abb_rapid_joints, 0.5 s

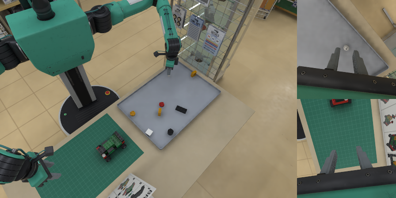R joints 110 47 -109 88 -63 78 118, 643 -261 214, -3 25 -97, 99 14 1, 46. L joints 84 96 -98 121 83 -78 -110, 385 514 52, 0 0 -100, -70 72 0, 30. Torso joints 563. Base. Camera 977 -63 963, -45 32 -84, 56 83 1
T_ROB_R: MoveAbsJ [110.2,46.6,-109.5,87.6,-63.3,78.4,118.0], vmax, fine, tool0;
T_ROB_R: g_MoveTo 45.8;
T_ROB_L: MoveAbsJ [84.1,96.1,-98.0,120.8,83.2,-77.6,-110.2], vmax, fine, tool0;
T_ROB_L: g_MoveTo 30.0;
Set_torso [563.1];
Set_base [0.0,0.0,0.0];

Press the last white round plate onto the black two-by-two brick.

T_ROB_L: MoveAbsJ [80.8,94.6,-100.4,119.4,80.7,-72.5,-109.5], vmax, fine, tool0;
T_ROB_L: g_MoveTo 0.0;
